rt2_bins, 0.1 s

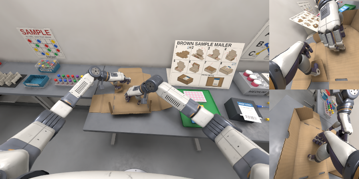R 525 37 17, 0 0 -100, 30 95 0, 53, tips 15 13 124, 21 81 125, 4 81 125, -12 81 121, -28 83 109. L 635 105 37, 12 -32 -94, -34 88 -35, 30, tips 16 -16 107, 16 -78 108, 6 -44 74, -10 -40 66, -22 -39 60. Base. Head 3 50. Camera 123 5 619, 64 4 -77, 6 -100 0

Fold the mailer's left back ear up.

0 128 128 128 128 128 128 117 128 128 128 128 128 128 128 128 128 128 128 128 128 128 128 128 125 124 128 128 128 177 128 128 128 128 128 128 128 128 128 128 128 128 128 128 128 128 128 128 128 128
